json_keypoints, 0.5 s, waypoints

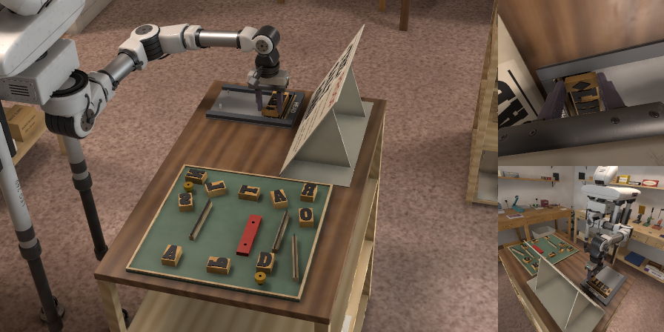R 684 359 51, 2 0 -100, -100 0 -2, 49. Base. Camera 1181 -1363 1226, -25 75 -61, 96 28 -5
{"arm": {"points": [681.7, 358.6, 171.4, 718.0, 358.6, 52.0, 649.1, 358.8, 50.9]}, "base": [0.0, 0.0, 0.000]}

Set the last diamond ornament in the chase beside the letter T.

{"arm": {"points": [681.5, 359.9, 160.0, 713.4, 359.9, 40.5, 653.5, 360.1, 39.6]}}
